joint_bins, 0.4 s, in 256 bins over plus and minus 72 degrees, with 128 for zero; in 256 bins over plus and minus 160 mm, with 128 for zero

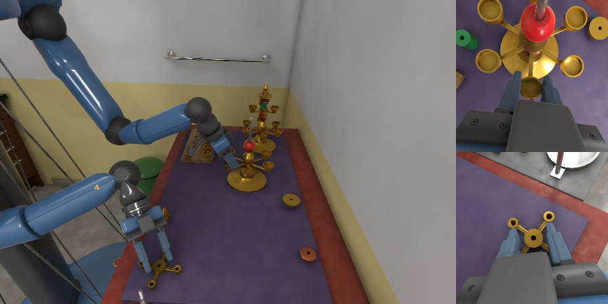R joints -15 -21 127 -42 -96 73, 354 -294 44, 27 -61 -74, -91 -40 0, 44. L joints -31 25 93 -18 -96 35, 598 -18 120, 46 8 -88, 16 -99 -1, 34. Torso joints 645. Base. Camera 430 -691 596, 19 82 -54, 98 -21 2

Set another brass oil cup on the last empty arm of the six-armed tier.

129 128 125 128 132 129 11 128 128 127 128 129 128 126 128 128 128 128
